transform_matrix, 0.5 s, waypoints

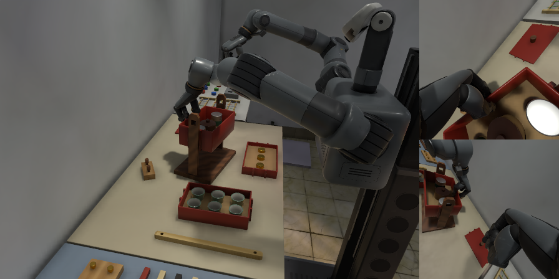R 482 -398 314, 0 -1 -100, 90 44 0, 0, tips 23 44 81, 23 47 124, 6 44 75, -13 40 67. L 577 -123 158, -30 7 -95, -92 26 31, 0, tips 16 -35 123, 24 -52 124, 6 -52 123, -14 -43 56. Base. Camera 318 895 636, 16 -87 -46, -98 -20 4
right matrix: -0.440 0.898 0.000 0.482 0.898 0.440 -0.007 -0.398 -0.006 -0.003 -1.000 0.314; gripper: 0.000; thumb: 0.023 0.044 0.081; index: 0.023 0.047 0.124; middle: 0.006 0.044 0.075; ring: -0.013 0.040 0.067
left matrix: -0.270 -0.916 -0.298 0.577 -0.963 0.261 0.070 -0.123 0.013 0.306 -0.952 0.158; gripper: 0.000; thumb: 0.016 -0.035 0.123; index: 0.024 -0.052 0.124; middle: 0.006 -0.052 0.123; ring: -0.014 -0.043 0.056
base: 0.000 0.000 0.000

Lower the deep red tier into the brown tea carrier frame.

right matrix: -0.440 0.898 0.001 0.481 0.898 0.440 -0.007 -0.398 -0.007 -0.002 -1.000 0.315; thumb: 0.024 0.044 0.081; index: 0.023 0.046 0.124; middle: 0.006 0.044 0.076
left matrix: -0.271 -0.912 -0.307 0.576 -0.962 0.261 0.073 -0.123 0.013 0.315 -0.949 0.109; thumb: 0.019 -0.059 0.114; index: 0.023 -0.036 0.115; middle: 0.006 -0.042 0.117
